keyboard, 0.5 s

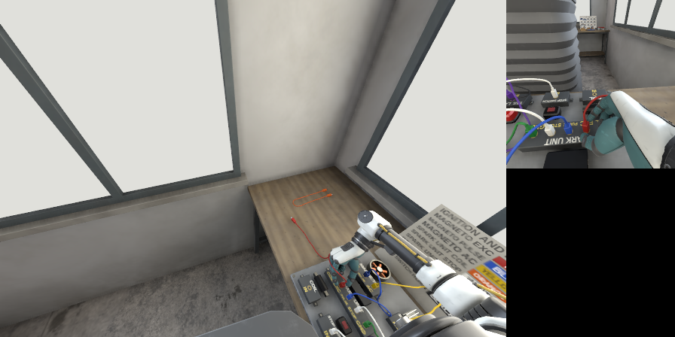R 304 682 205, -7 80 -60, -100 -4 7, 13, tips 15 27 124, 15 67 125, 6 43 73, -10 41 65, -22 40 59. Base. Camera 738, -1 63 77, 100 1 0

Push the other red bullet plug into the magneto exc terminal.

> d7 r38 w31 i3 q2 l1 x1 ring 0 -1 1 little 0 -1 1
